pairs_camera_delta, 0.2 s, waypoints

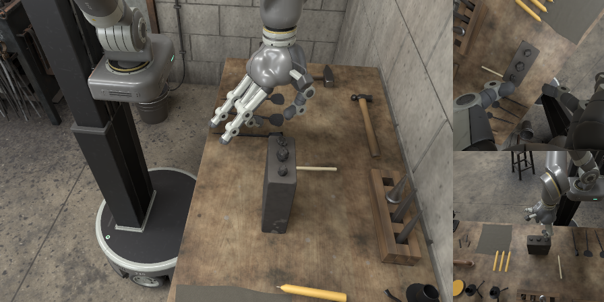R 101 -66 741, 3 76 65, -92 27 -27, 49, tips 0 -37 160, 30 124 157, 0 35 161, -30 125 157. Camera 846, -1 -67 -74

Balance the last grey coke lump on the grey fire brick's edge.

done
